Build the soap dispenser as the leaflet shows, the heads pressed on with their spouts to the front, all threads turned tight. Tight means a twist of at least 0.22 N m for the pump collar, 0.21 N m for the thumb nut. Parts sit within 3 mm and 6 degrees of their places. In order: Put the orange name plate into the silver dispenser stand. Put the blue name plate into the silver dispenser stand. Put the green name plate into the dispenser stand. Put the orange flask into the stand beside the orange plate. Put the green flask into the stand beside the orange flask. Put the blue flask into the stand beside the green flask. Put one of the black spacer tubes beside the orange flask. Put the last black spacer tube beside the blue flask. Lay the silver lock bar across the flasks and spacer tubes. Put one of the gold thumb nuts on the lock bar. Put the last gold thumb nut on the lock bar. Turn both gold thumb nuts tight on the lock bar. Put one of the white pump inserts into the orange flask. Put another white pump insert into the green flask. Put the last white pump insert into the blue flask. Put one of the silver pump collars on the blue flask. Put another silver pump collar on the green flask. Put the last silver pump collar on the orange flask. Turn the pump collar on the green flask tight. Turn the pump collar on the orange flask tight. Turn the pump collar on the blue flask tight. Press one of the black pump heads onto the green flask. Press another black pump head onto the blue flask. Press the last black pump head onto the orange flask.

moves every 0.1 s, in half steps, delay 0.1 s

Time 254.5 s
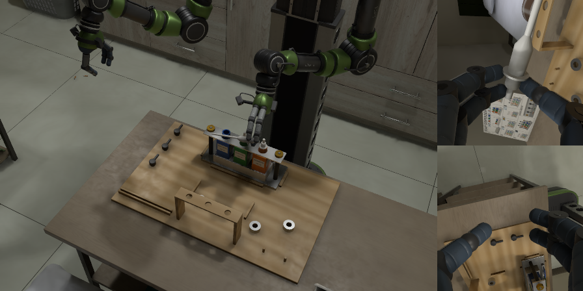C547 R402741563508599512554486583040t500472645i512528647m488528646e476726603 L521746497465527410534593514012t500517645i512486646m488490647e615733570

L447444595423556420500
L449462606420552415500
L451476612418546413500
L455492615416540413500
L460506610418532417500
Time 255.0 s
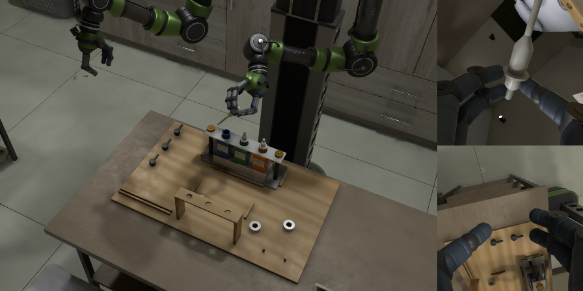C547 R402741563507599512554486583040t500472645i512528647m488528646e476726603 L510739520443504418575544450012t500517645i512486646m488490647e615733568

L474530591430524428500
L488546565445516441500
L499540535467508464500
hold
hold
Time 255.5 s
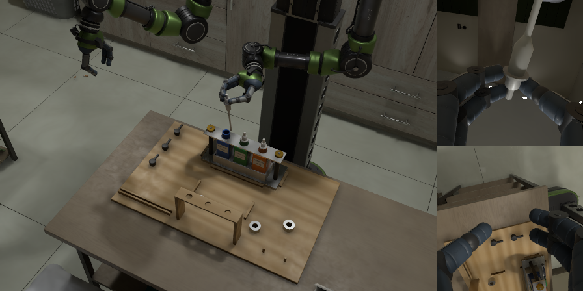C547 R402741563507599512554486583040t500472645i512528647m488528646e476726603 L507746530436499423577500436012t500517645i512486646m488490647e613733567

hold
hold
hold
hold
L504500499
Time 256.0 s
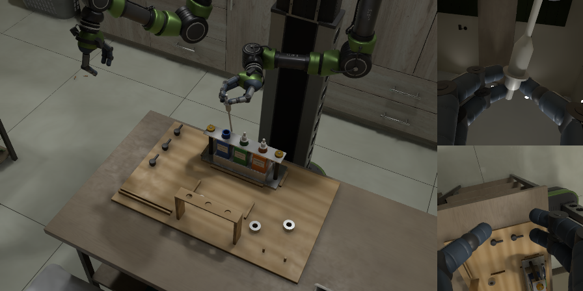C547 R402741563508599512554486583040t500472645i512528647m488528646e476726603 L507746530436499423577501436012t500517645i512486646m488490647e613733567

hold
hold
hold
L500500502
L497502503
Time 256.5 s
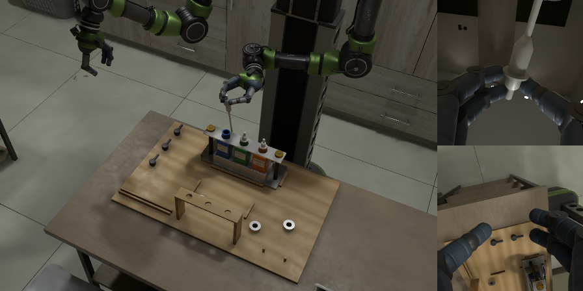C547 R402741563508599512554486583040t500472645i512528647m488528646e476726603 L507746530436500423577501436012t500517645i512486646m488490647e613733567

L488506508
L484510509
L482514508
L489522506502500502500
L500538502505500507500
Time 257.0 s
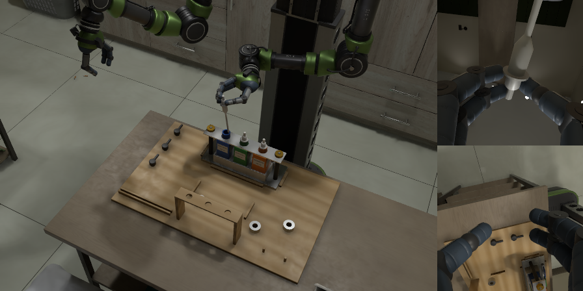C547 R402741563508599512554486583040t500472645i512528647m488528646e476725603 L503749531436499423577501436012t500517645i512486646m488490647e609734568

L513554497506500511500
L520570492507500514500
L522580491509500516500
L518580492507500514500
L515574495508500512500
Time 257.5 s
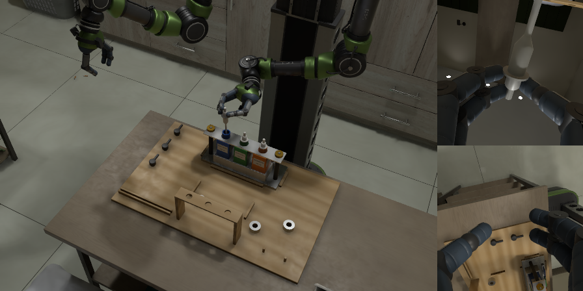C547 R402741563507599512554486583040t500472645i512528647m488528646e476726603 L506763530436497423576512436012t500517645i512486646m488490647e608734568

L509558498505500507500
L506546499
L504536501
L504534501
L504532501
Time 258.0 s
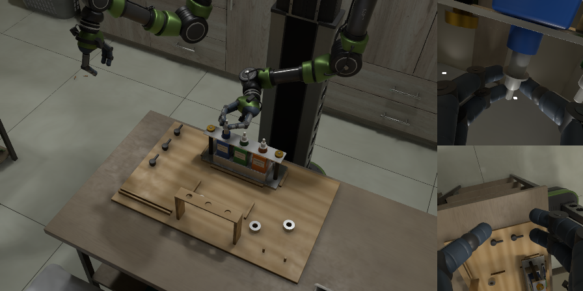C547 R402741563507599512554486583040t500472645i512528647m488528646e476726603 L507774530436496423576515437012t500517645i512486646m488490647e605733569

L504530501
L502524500
L502516502
hold
hold
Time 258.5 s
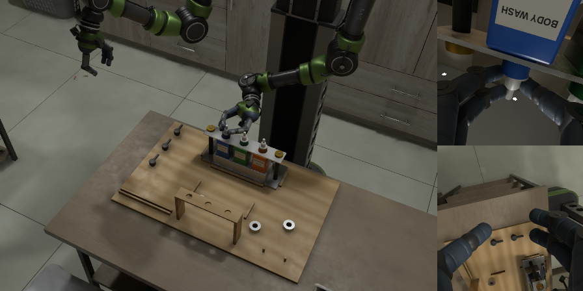C547 R402741563508599512554486583040t500472645i512528647m488528646e476725603 L507778530436496423576515437012t500517645i512485646m488490647e602733569

hold
Lt500500501i500500501m500499500
L502500498498500498500t500500501m500500501
Lt500501500i500499500m500499500
L502496500t500502499i500499499m500499499
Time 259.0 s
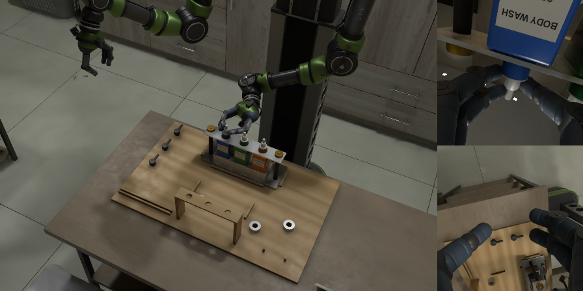C547 R402741563508599512554486583040t500472645i512528647m488528646e476726603 L507778530436496423576514436015t500518646i512484647m488489647e602733569

L504484501t500503499i500497499m500497499
L504466501500500502500t500504500i500496500m500496500
L504438501506500511500t500505500i500494500m500488500
L504414499515500528500m500489500
L507392497529500555500i500496500
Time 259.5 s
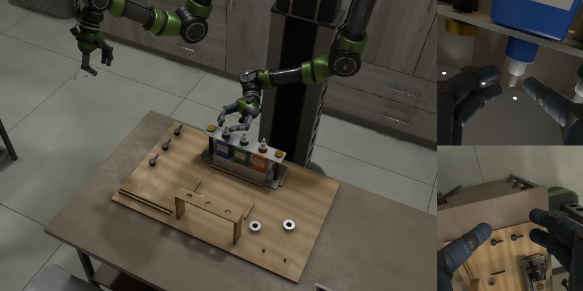C547 R402741563508599512554486583040t500472645i512528647m488528646e476726603 L507770529437495423575520437028t500524645i512479646m488480647e607734568

L509378494542500581500
L513378486549496596500
L520388476552492599500
L528410457551484595500
L538432439551476589500
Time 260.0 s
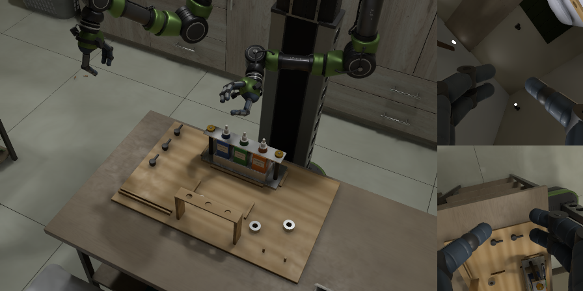C547 R402741563508599512554486583040t500472645i512528647m488528646e476725603 L510746525447485417544579458032t500525645i512477646m488476647e617733566

L548460418549468584500
L556480402548460580500
L560492390546452579500
L563498387544448579500
L563502389542444581500
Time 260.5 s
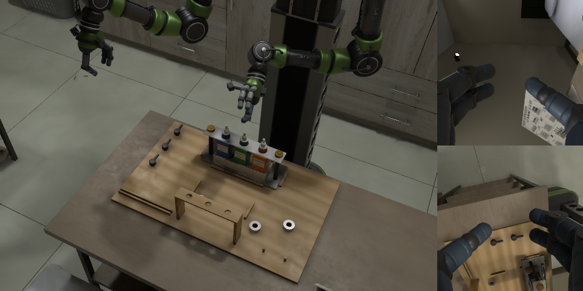C547 R402741563508599512554486583040t500472645i512528647m488528646e476725603 L521741504481495402494600496032t500525645i512477646m488476647e619733569

L562510391540444580500
L559518398538442580500
L557532404539442578500
L553546415537442575500
L551558423537442573500
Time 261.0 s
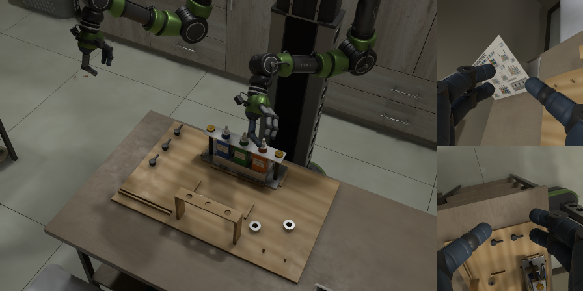C547 R402741563508599512554486583040t500472645i512528647m488528646e476726603 L535748481521528406434574508032t500525645i512476646m488476647e612733570

L547574432538442570500
L546586440541442568500
L542602448543442565500
L541610453545438565500
L540616457546434563500
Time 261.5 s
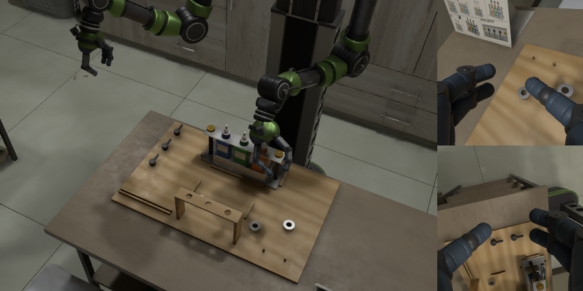C547 R402741563507599512554486583040t500472645i512528647m488528646e476726603 L544767470533564431408538491032t500525645i512476646m488476647e606734566

L539618459546432561500
L539620459549428560500
L540618457549424560500
L542616458551420558500
L539608461549420556500
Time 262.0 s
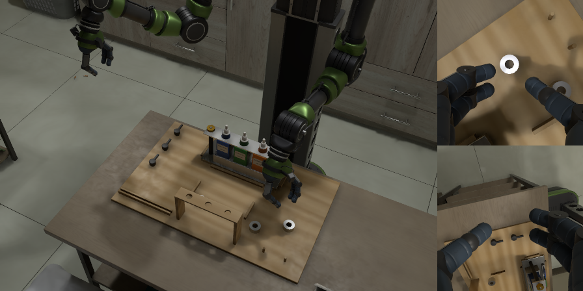C547 R402741563507599512554486583040t500472645i512528647m488528646e476726603 L551793462523595477415508448032t500525645i512476646m488476647e601732556

L533586470541432546500
L523558480530450533500
L514530491517472518500
hold
hold
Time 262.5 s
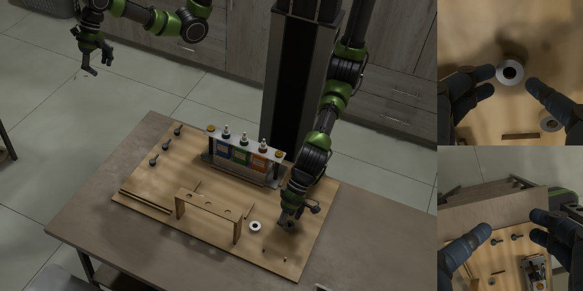C547 R402741563507599512554486583040t500472645i512528647m488528646e476726603 L555806458503600504436505423032t500525645i512476646m488476647e599731547

hold
hold
hold
hold
Lt500508500i500492500m500492500
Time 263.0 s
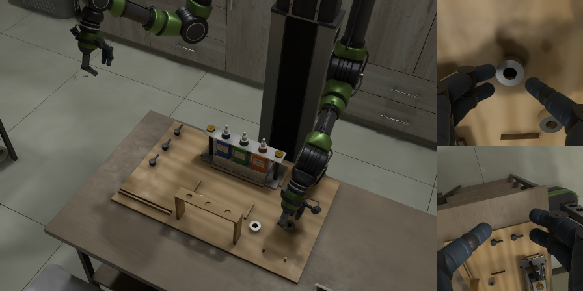C547 R402741563507599512554486583040t500472645i512528647m488528646e476726603 L555806458503600504436505423032t500525645i512476646m488476647e599731547

hold
Lm500494500
hold
L502506500
L502518502
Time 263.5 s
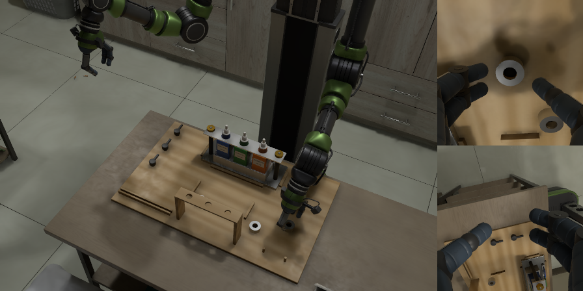C547 R402741563507599512554486583040t500472645i512528647m488528646e476726603 L555806458503600504436505423047t500533645i512469646m488469647e599731547

L502530502
L501536504
L500534502
L502526502
L502516500
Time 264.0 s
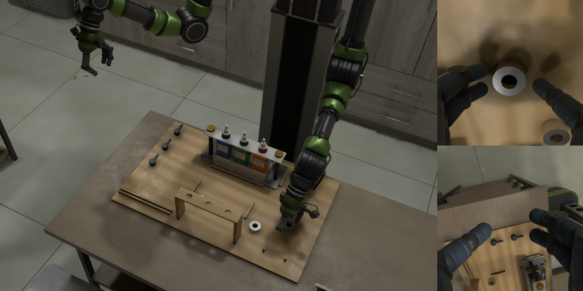C547 R402741563507599512554486583040t500472645i512528647m488528646e476726603 L555813458503600504436505423047t500533645i512469646m488469647e598730545

hold
hold
Li500500501
Lt500500501
hold
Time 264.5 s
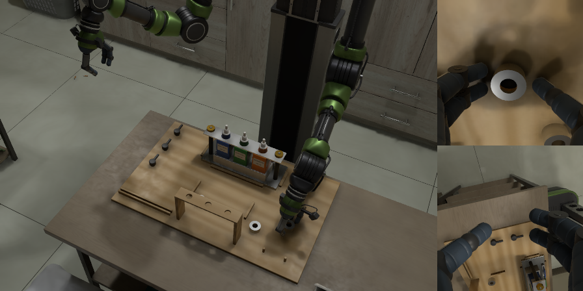C547 R402741563507599512554486583040t500472645i512528647m488528646e476726603 L555814458503600503436505423047t500532645i512468647m488469647e598730545

Lt500492501i500508500m500508500
Lt500497499i500503499m500503499
Lt500486496i500511497m500511498
Lt500475490i500519494m500519494
Lt500470487i500524492m500524492
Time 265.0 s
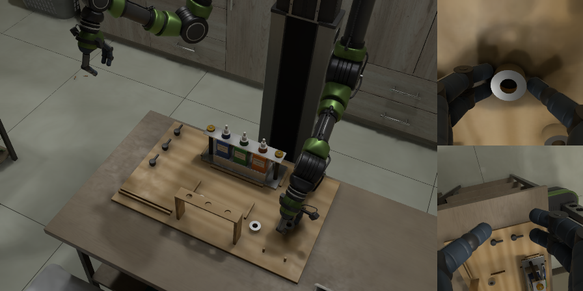C547 R402741563507599512554486583040t500472645i512528647m488528646e476726603 L555814458503600504436505423027t500522643i512477645m488477645e598730545

Li500521493m500522492
L499486504i500522493m500523492
L496464511500504500500
L487434524500510500500
L477406540500518500500
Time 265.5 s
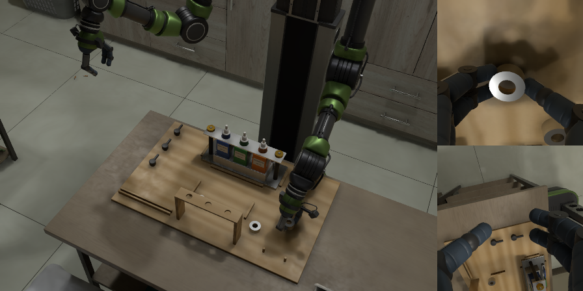C547 R402741563507599512554486583040t500472645i512528647m488528646e476726603 L554809459503600503435505425025t500521643i512478645m488478645e599731547

L466388552500522500500
L463380560500524500500
L460378561500526500500
L460378561502526500500
L458382563502526500500
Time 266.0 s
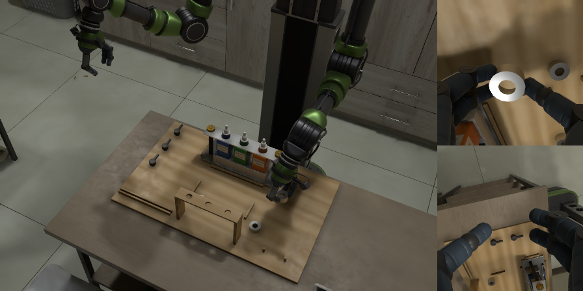C547 R402741563508599512554486583040t500472645i512528647m488528646e476726603 L546785471504600502422504437025t500521643i512478646m488478645e601733556

L456390564502526500500
L452404572502526500500
L447418577502526500500
L441432584502526500500
L436446591502526500500
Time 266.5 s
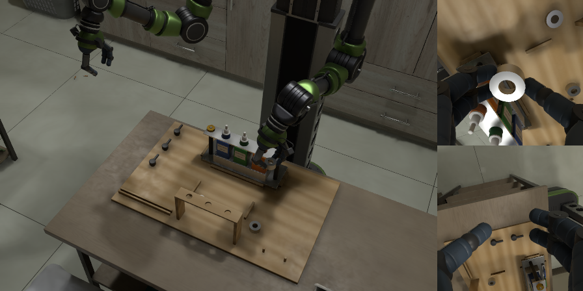C547 R402741563507599512554486583040t500472645i512528647m488528646e476726603 L535765486504600501412505453025t500521643i512478646m488478645e600733558

L430462597502526500500
L425478603502526500500
L420490606502526500500
L417498609502526500500
L419502610500526502500
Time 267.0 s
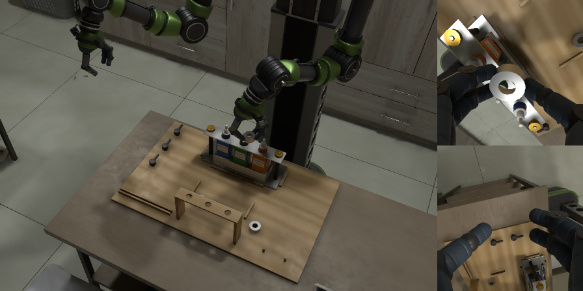C547 R402741563507599512554486583040t500472645i512528647m488528646e476726603 L519760508505600501404505471025t500521643i512478646m488478645e598733560

L421508610500526502500
L436524599502522502500
L459544577502516500500
L483548552502510500500
hold
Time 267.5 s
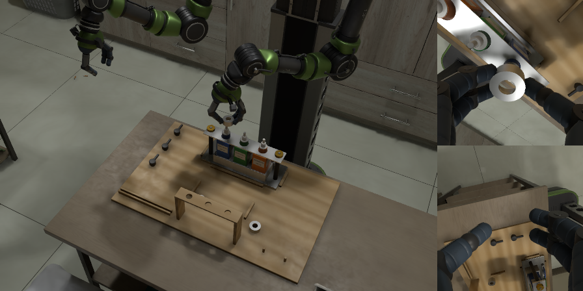C547 R402741563508599512554486583040t500472645i512528647m488528646e476726603 L506767527506600500401506486025t500521643i512478646m488478645e597733563

Lt500476490i500522491
L502502502
L502500500
hold
L502500502502500500500
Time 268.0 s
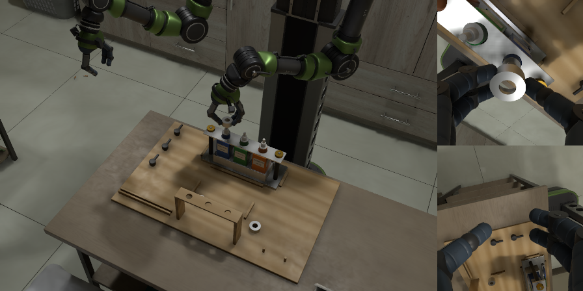C547 R402741563508599512554486583040t500472645i512528647m488528646e476726603 L506768528505600501401505486025t500521643i512479645m488479645e598733563

L500504502509500498500
L500512502511500496500
L500522500
L502532500
L502538500
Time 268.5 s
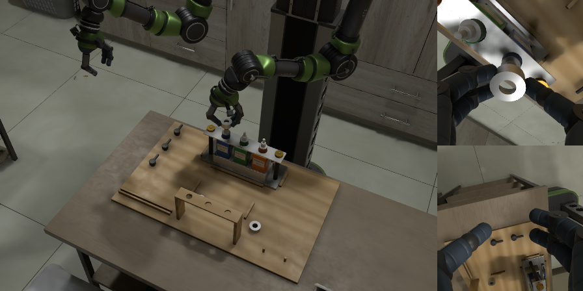C547 R402741563508599512554486583040t500472645i512528647m488528646e476726603 L506772528507600506401508486025t500521643i512479645m488479645e596733562

L503538503
L503534503
L503528503
L502524500
L502518500
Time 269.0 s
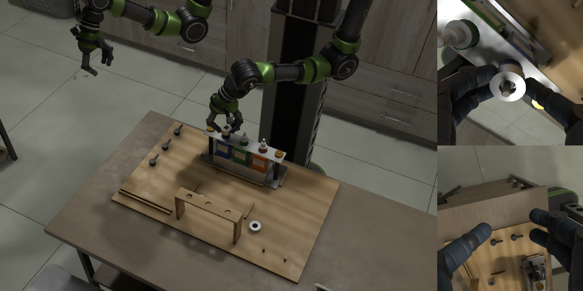C547 R402741563507599512554486583040t500472645i512528647m488528646e476726603 L506778528507600506401508486025t500521643i512479645m488479645e597733563

L502512500
L502506500500524502500
L503504503500566500500
L503504503500608500500
L501504504500632500500
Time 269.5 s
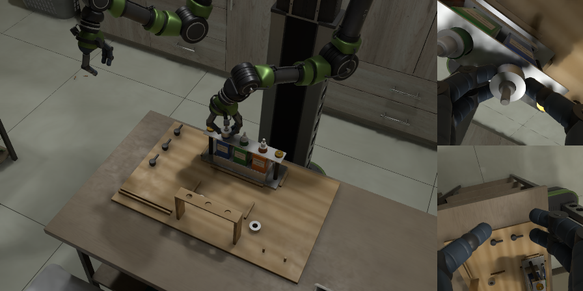C547 R402741564507599512554486583040t500472645i512528647m488528646e476726603 L506779529509600502404508525025t500521643i512479645m488479645e596732562

L501504504500638500500
L503504505502640500500
L503502505502640500500
L505502503502640500500
L503502503502616500500
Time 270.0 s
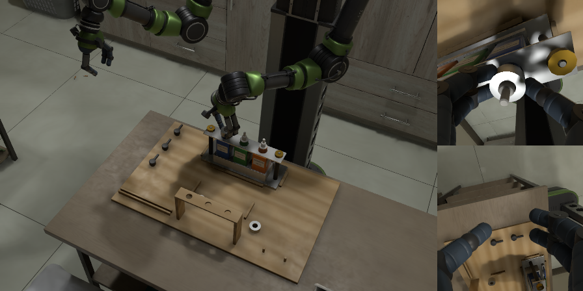C547 R402741563507599512554486583040t500472645i512528647m488528646e476726603 L506780529507600494461508592025t500521643i512479645m488479645e585730556

L503502503502572500500
L503502503502532498500
hold
hold
hold
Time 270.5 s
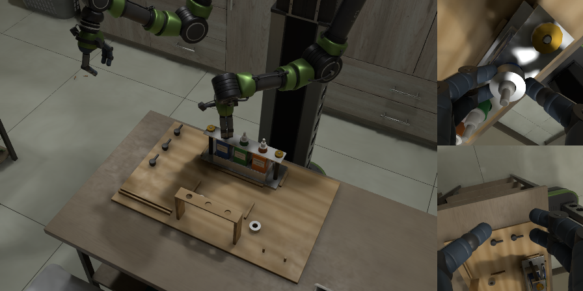C547 R402741563507599512554486583040t500472645i512528647m488528646e476726603 L506780529505600493491507599025t500521643i512479645m488479645e582729554

L502502500500502500500t500488496i500511496m500512496
L502502500500504500500t500501500i500501500m500501500
Lt500501500i500499500m500499500
L503498503t500502500i500497500m500497500
L503488503497502505500t500503500i500496500m500496500
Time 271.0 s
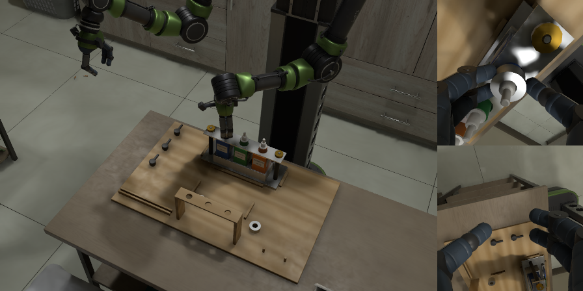C547 R402741563508599512554486583040t500472645i512528647m488528646e476726603 L506779529505600493493507600031t500524643i512476645m488476646e581729554

L505472503496500511500t500506500i500493500m500493500
L509446504491494523500t500507502i500494501m500493501
L517426506489486530500i500495501m500495501
L535426508492472527500t500504502
L554442497498462520500
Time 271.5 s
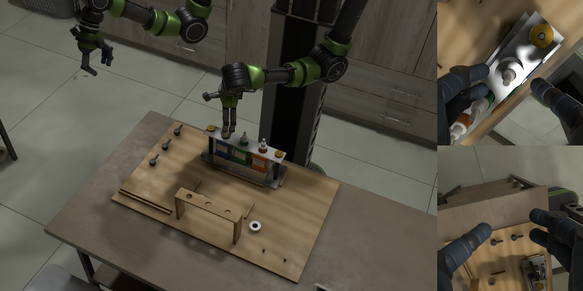C547 R402741563508599512554486583040t500472645i512528647m488528646e476726603 L508769530491599488485511598045t500531645i512470646m488469647e590731558

R504498501 L554476456506454511500
L548504410508450510500
L537524375509448508500
L534530362509448508500
L531534364509450506500
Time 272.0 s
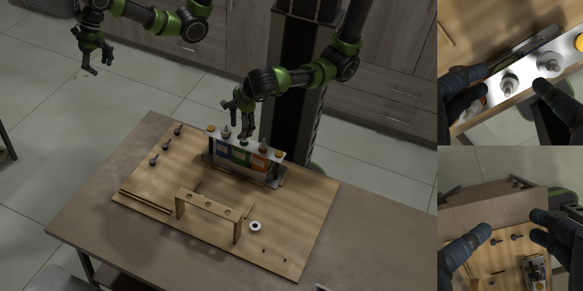C547 R402741563508599512554486583040t500472645i512528647m488528646e476726603 L517769509487599489447502585046t500532646i512469646m488469647e597732558

L532540368509450504500
L531550374508450500500
L530558378509450496500
L525568383508450493500
L524576387508448491500
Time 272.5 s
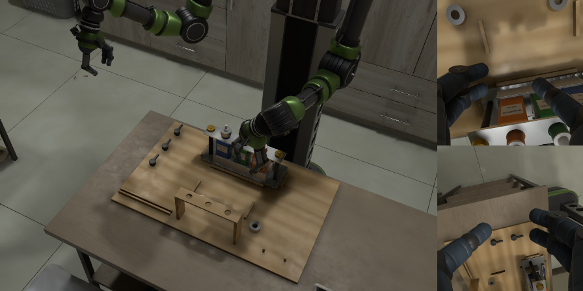C547 R402741563507599512554486583040t500472645i512528647m488528646e476726603 L523781483492599493420498560046t500532646i512469646m488469647e593730547

L521586392508448490500
L522594396506448489500
L521596402506450489500
L520592408504452489500
L516574428504462491500
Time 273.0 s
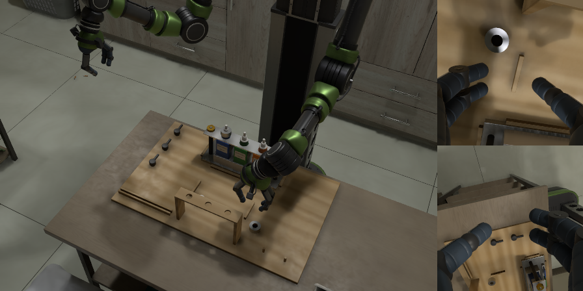C547 R402741563507599512554486583040t500472645i512528647m488528646e476726603 L527799463501600498405502530046t500532646i512469646m488469647e587723531

L511552449501472494500
L505528475501484496500
hold
hold
hold
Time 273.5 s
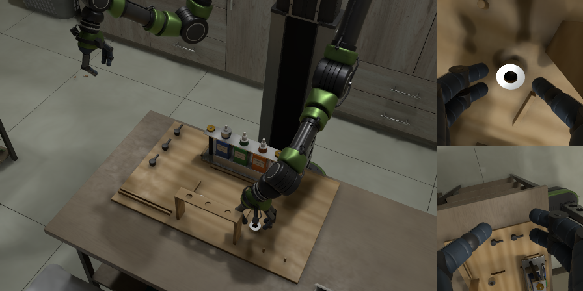C547 R402741563507599512554486583040t500472645i512528647m488528646e476726603 L528806456505600500402505517046t500532646i512469646m488469647e583719523

hold
hold
hold
hold
hold
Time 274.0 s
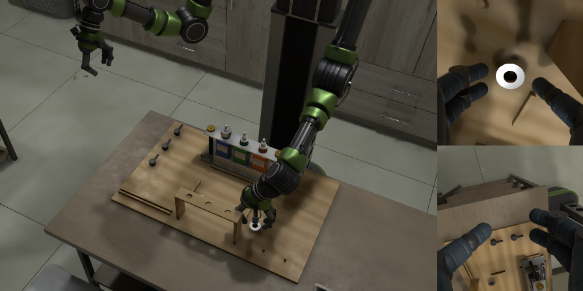C547 R402741563508599512554486583040t500472645i512528647m488528646e476726603 L528806456505600500402505517046t500532646i512469646m488469647e583719524

hold
L500512508
L501526513
L501536513
L503536507
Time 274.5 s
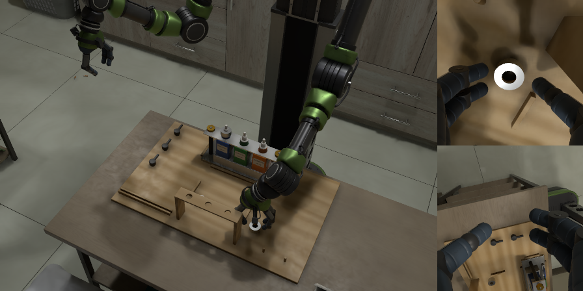C547 R402741563507599512554486583040t500472645i512528647m488528646e476726603 L528811457505600500402505517046t500532646i512469646m488469647e582718523

L502528502
L502518500498500502500
hold
hold
L503500503500500500500
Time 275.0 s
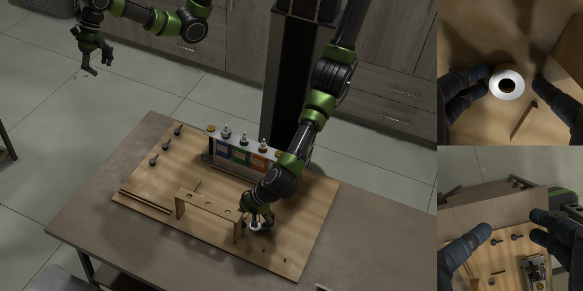C547 R402741563507599512554486583040t500472645i512528647m488528646e476726603 L528814457504600499402504517046t500532645i512469646m488469647e581717521

hold
hold
Lt500496500i500504500m500504500
Lt500490500i500510500m500505500
Lt500495500i500505500m500505500
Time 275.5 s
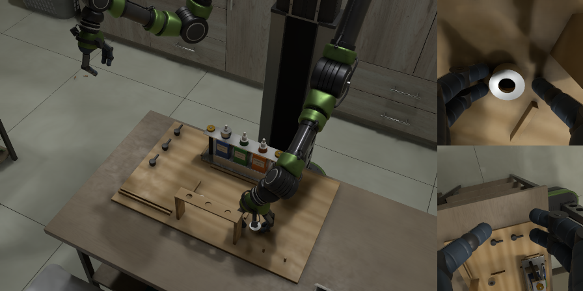C547 R402741563508599512554486583040t500472645i512528647m488528646e476726603 L528814457504600499402504517037t500528646i512474647m488472647e581717521

Lt500495500i500505500m500505500
Lt500495500i500503500m500505500
Lt500498500i500501500m500502500
Lt500491498i500506499m500505499
Lt500482493i500513496m500513496
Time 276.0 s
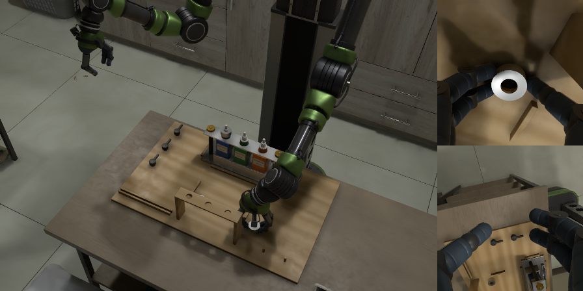C547 R402741563508599512554486583040t500472645i512528647m488528646e476726603 L528814458504600499402504517031t500525646i512477647m488477647e581717521

L503498503498502500500t500474489i500520493m500519493
L503482505487512501500t500478491i500518494m500518494
L501464513472526504500t500480492
L499446522452548504500t500481493m500517494
L499438535439566499500t500482493
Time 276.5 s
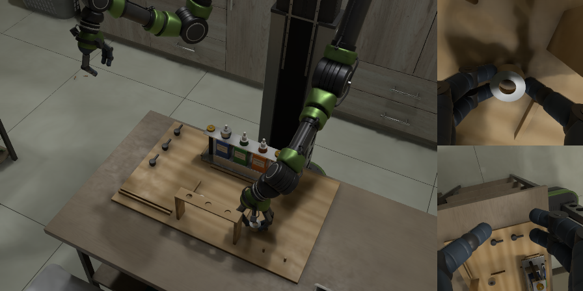C547 R402741563508599512554486583040t500472645i512528647m488528646e476726603 L528810458502599486404506529027t500522644i512478646m488478646e586723531

L497434540434578494500i500517494
L499434543437582489500
L497436540442580485500
L498438538447578482500
L498438536451576481500
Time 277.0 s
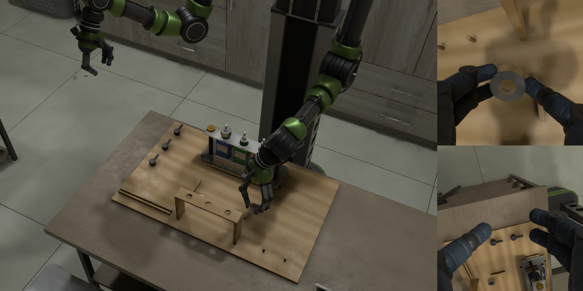C547 R402741563508599512554486583040t500472645i512528647m488528646e476726603 L527794467486581444440538570027t500522644i512478646m488478646e597732553

L499438535454574478500
L499436535458572477500
L499436535458570477500
L501436535460570475500
L501438535461570473500
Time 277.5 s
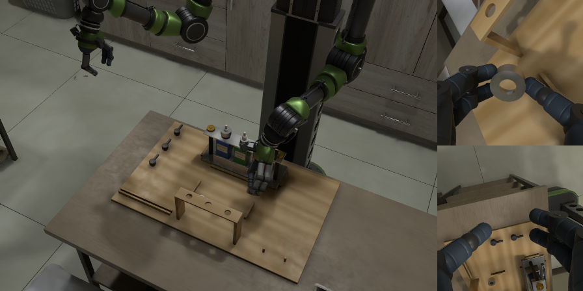C547 R402741563508599512554486583040t500472645i512528647m488528646e476726603 L526781474465566433489568573027t500522644i512478646m488478646e604733563

L501436535461570473500
L499438535461570471500
L500440537463570472500
L500444537464570468500
L501450541466572466500
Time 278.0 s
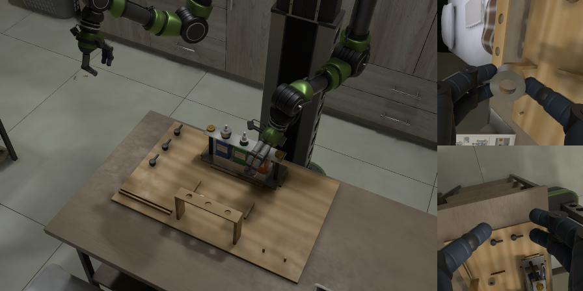C547 R402741563508599512554486583040t500472645i512528647m488528646e476726603 L525768482444558440537582544027t500522644i512478646m488478646e609734568

L501458545467574464500
L500466549470576461500t500483494
L501474553472576459500
L502480558475578456500
L503486562477580454500
